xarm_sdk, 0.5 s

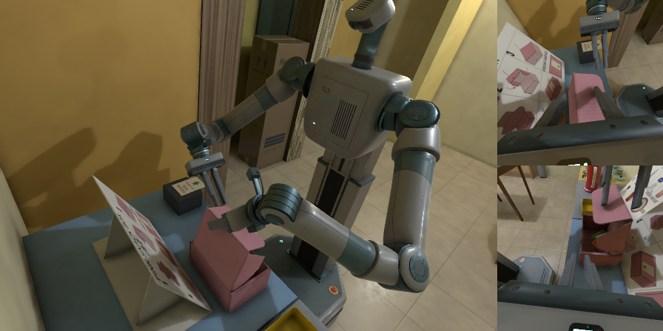R 521 -85 946, 1 75 -66, 100 -4 -4, 19. L 611 48 1023, 0 -67 -74, -100 0 0, 70. Base. Camera 983 491 1595, -59 -60 -55, -76 63 13
right.set_servo_cartesian([521.0, -85.3, 945.9, -176.4, -48.8, 84.9])
right.set_gripper_position(129)
left.set_servo_cartesian([610.6, 48.1, 1023.5, -179.8, -42.3, -89.9])
left.set_gripper_position(462)
base.move(0.0, 0.0, 0.0)

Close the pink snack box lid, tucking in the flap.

right.set_servo_cartesian([495.9, -148.2, 950.2, -148.4, -55.6, 48.9])
right.set_gripper_position(148)
left.set_servo_cartesian([581.5, 47.9, 952.0, -180.0, -42.2, -90.1])
base.move(-0.1, 0.1, 0.0)
